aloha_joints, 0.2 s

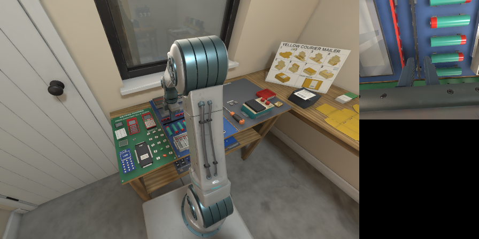R joints -1 19 -6 112 2 50 79, 508 -35 49, 0 0 -100, -100 -9 0, 16. Torso joints 357. Base. Camera -2 121 586, 64 -25 -72, -37 -93 0
[-0.012, 0.331, -0.104, 1.948, 0.039, 0.865, 1.372, 0.14, 0.357, 0.000, 0.000, 0.000]

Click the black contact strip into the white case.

[-0.002, 0.354, -0.098, 1.953, 0.052, 0.834, 1.351, 0.15, 0.357, 0.000, 0.000, 0.000]
